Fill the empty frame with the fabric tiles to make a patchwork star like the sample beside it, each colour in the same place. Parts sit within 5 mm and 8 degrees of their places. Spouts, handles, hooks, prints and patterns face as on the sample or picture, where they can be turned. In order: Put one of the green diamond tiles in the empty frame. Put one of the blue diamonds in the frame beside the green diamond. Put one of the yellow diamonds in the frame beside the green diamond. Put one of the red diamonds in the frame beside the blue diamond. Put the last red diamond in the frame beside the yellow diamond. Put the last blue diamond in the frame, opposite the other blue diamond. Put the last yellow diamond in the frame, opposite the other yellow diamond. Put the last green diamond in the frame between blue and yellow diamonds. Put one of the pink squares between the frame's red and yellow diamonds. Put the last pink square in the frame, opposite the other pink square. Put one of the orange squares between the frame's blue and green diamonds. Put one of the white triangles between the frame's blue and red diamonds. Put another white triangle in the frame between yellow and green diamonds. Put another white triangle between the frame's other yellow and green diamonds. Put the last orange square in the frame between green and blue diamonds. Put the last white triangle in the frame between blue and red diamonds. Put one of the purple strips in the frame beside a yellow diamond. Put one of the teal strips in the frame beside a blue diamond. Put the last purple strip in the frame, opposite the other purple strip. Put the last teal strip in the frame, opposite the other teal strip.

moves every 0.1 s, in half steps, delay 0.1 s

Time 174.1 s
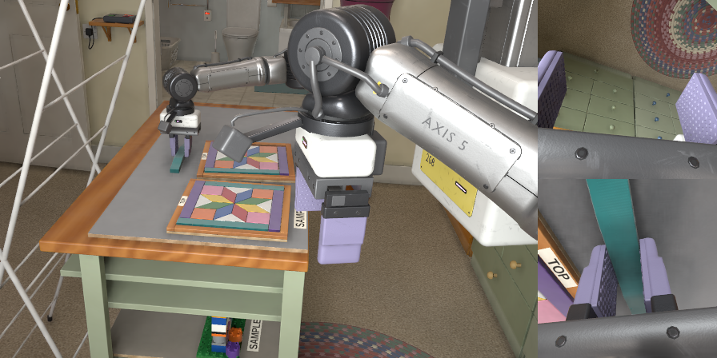C524 R449631580500600500400500504022e526579607 L518570371500600500484500599094e582555331

R505444504500508500500
R513464506500516500500
R524480511500526500500
R531486515500534500500
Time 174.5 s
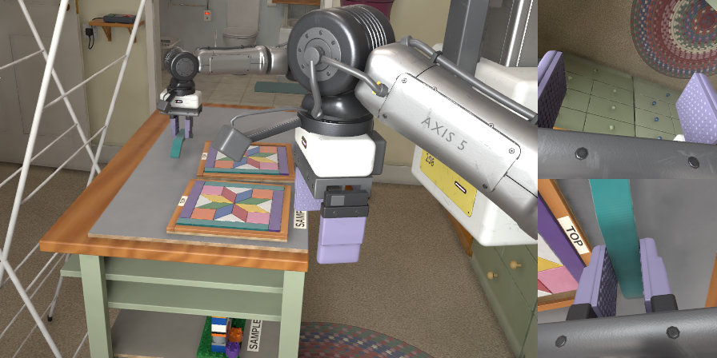C524 R451621581499600500401500512022e529576609 L518570372500600500484500599094e582555331

R538492519500538500500
R541496523498538499500
R543498523499538498500
R543496523501538498500
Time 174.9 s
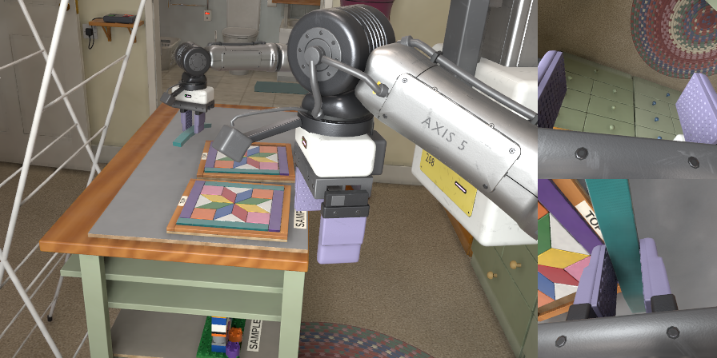C524 R459619585499600499408500538022e536576615 L518570372500600500484500599094e582555331

R544496521500538500500
R544498521500538500500
R543500523500538500500
R543500523500538500500
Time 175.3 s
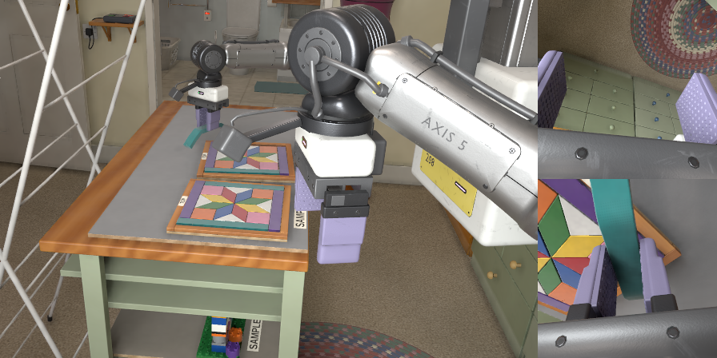C524 R468618589500600500421500562022e545575620 L518570372500600500484500599094e582555331

R541500523500538500500
R544500521501538498500
R544500521501538498500
R543502523500538500500
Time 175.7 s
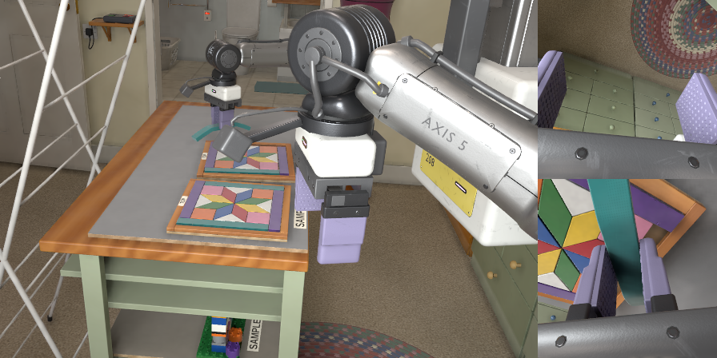C524 R477618594500600500441500581022e554575624 L518570372500600500484500599094e582555331

R543504523500538500500
R544504521500536500500
R544504521498536499500
R542504521498538499500
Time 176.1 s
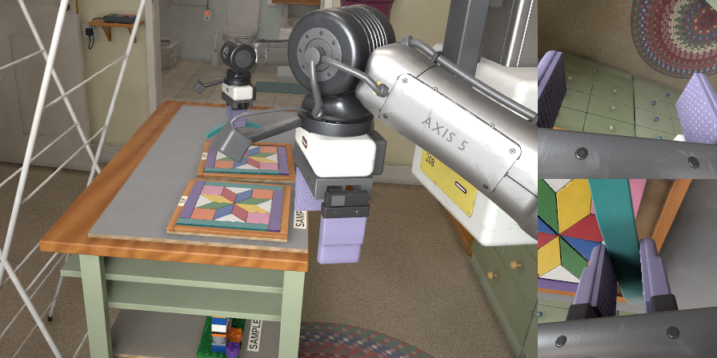C524 R486619598499600500465500594022e564574627 L518570372500600500484500599094e582555331

R538508519500538500500
R532514518500536500500
R525518514501530498500
R516518509500522500500
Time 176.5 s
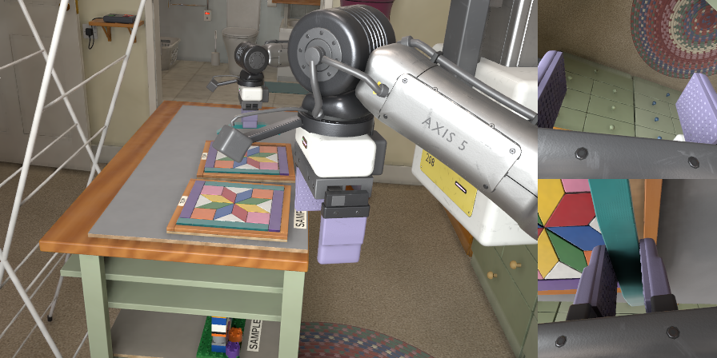C524 R493621603499600500491500600022e571573628 L518570372500600500484500599094e582555331

R507512504500512500500
hold
hold
hold
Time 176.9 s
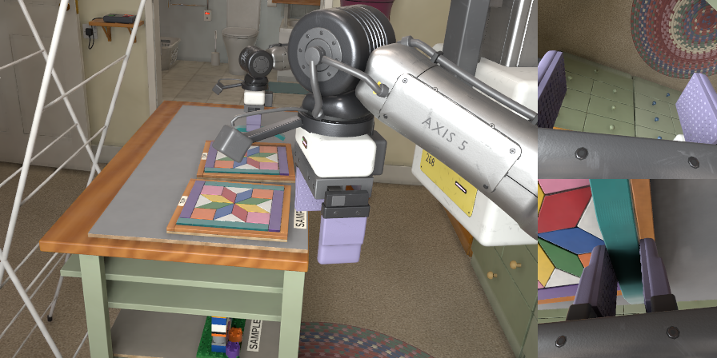C524 R495623603500600500499500600022e573573628 L518570372500600500484500599094e582555331

R500510500
R500520500
R499520498
R499512498
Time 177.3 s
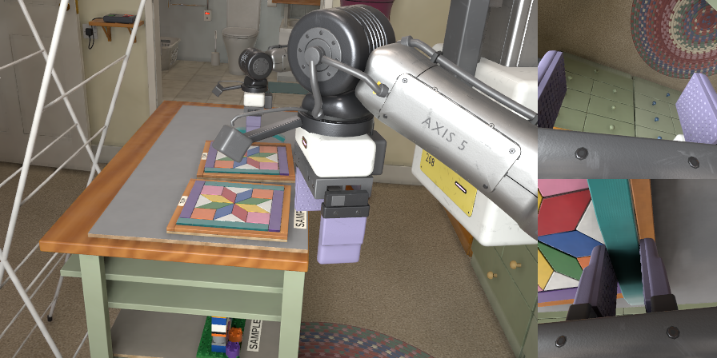C524 R495626603500600500498500600022e572573628 L518570372500600500484500599094e582555331

R499514498
R500522500
R501526502
R501526502
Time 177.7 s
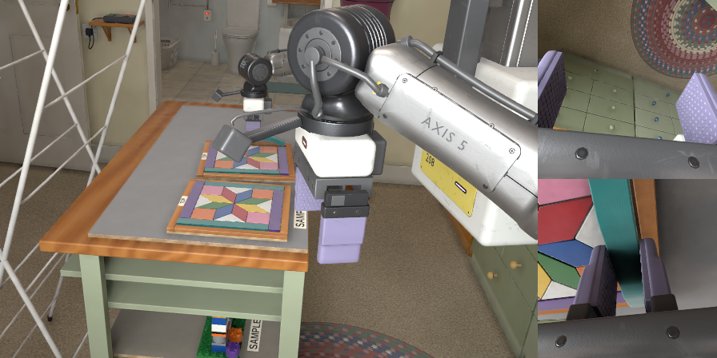C524 R494630603500600500498500600022e572573628 L518570372500600500484500599094e582555331

R500522500
R499514498
hold
R500502500
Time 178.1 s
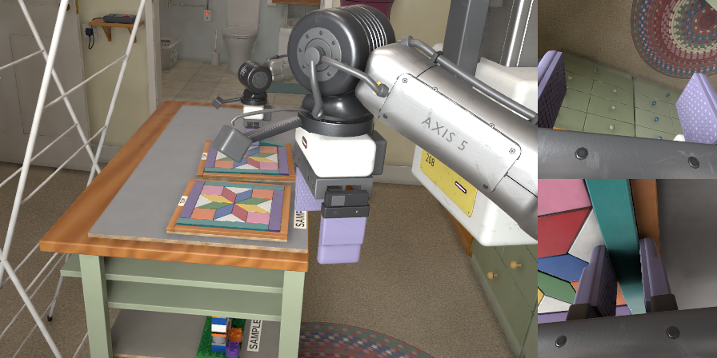C524 R494633603500600500498500600022e571573628 L518570372500600500484500599094e582555331

hold
hold
R500500500500500500540
R500500500500500500540
R500498500500500500540
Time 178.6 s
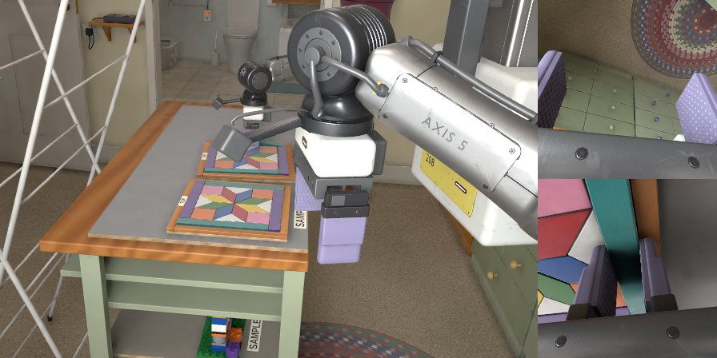C524 R494634603500600500498500600022e571573628 L518570372500600500484500599094e582555331

R500498500500500500540
R500500500500500500540
R500500500500500500540
R500500500500500500540
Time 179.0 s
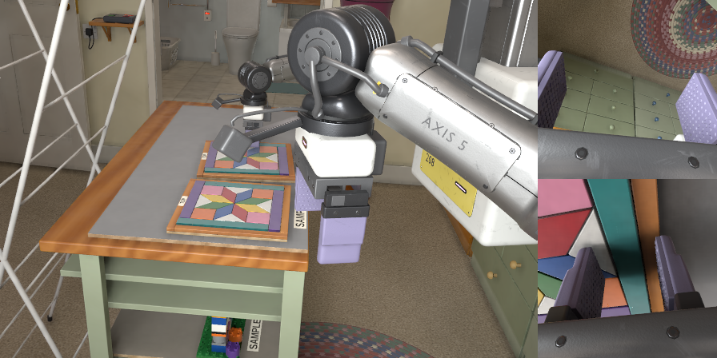C524 R494634603500600500498500600054e571573628 L518570372500600500484500599094e582555331

R500500500500500500535
hold
hold
hold
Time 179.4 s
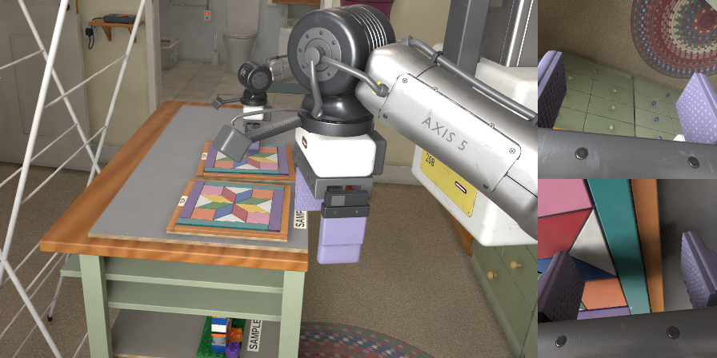C524 R494634603500600500498500600091e571573628 L518570372500600500484500599094e582555331

hold
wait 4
R500496500
R500484500
R501468496
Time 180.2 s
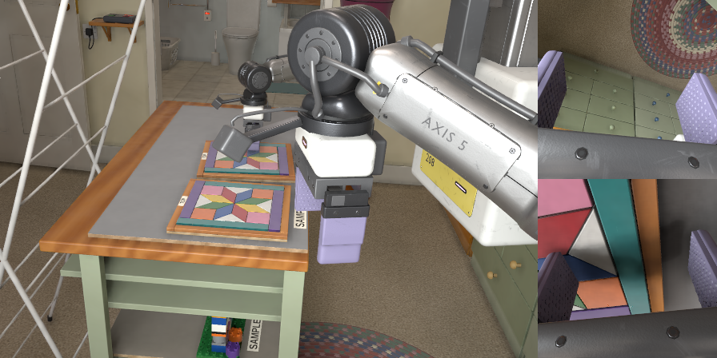C524 R494632603500600500498500600094e571573628 L518570372500600500484500599094e582555331

R502452480
R505440456
R504438428
R506442414
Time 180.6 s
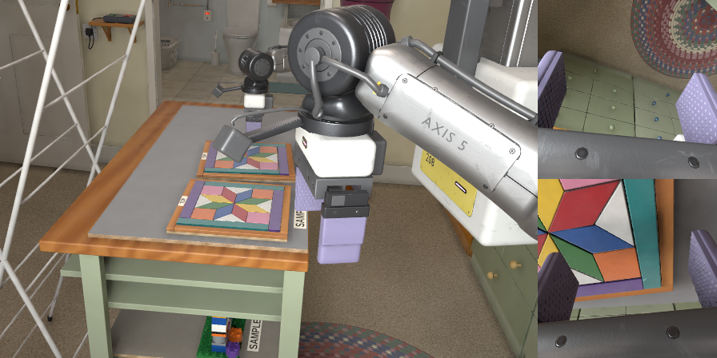C524 R495621595500600500498500600094e570573628 L518570372500600500484500599094e582555331

R506454416
R506466431
R504484459
R502494486
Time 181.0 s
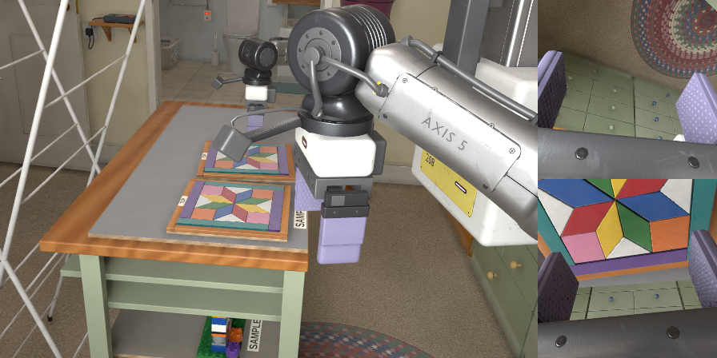C524 R496614581500600500498500600094e564573627 L518569371500600500484500599094e582555331

hold
hold
hold
hold
